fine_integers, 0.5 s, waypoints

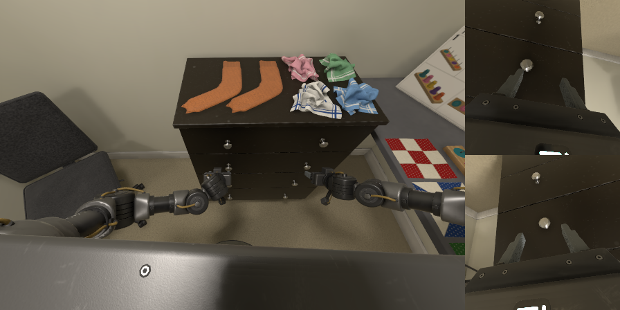R 510 -366 134, 64 2 -77, -3 100 0, 74. L 496 80 127, 64 3 -76, -5 100 0, 74. Base. Camera 120 3 870, 54 2 -84, 4 -100 0
50964,-36590,13437,-339,24496,188,7404,49593,7982,12684,-543,24401,221,7404,0,0,0

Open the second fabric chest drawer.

54227,-36312,9000,-625,20993,322,6505,51983,3879,8556,-604,20999,325,6504,-1,0,1
